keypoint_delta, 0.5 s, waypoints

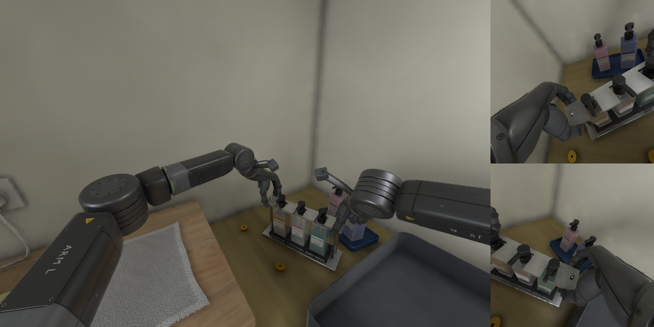R 235 385 415, -22 96 19, 64 0 77, 45, tips 15 14 124, 24 74 125, 6 74 125, -10 40 64, -21 39 57. L 64 384 551, 11 99 -9, -63 0 -77, 45, tips 15 -16 124, 24 -76 126, 6 -76 125, -10 -40 61, -21 -40 55. Base. Head 25 14. Camera 1292, -3 40 92, 100 7 0

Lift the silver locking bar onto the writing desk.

R500472501508500511490500489t501517498i499491498m500491497r500500495l501501497 L500473502509499511491499487t501484498i499509499m499509498r500499497l500500498 B500500500 E499500
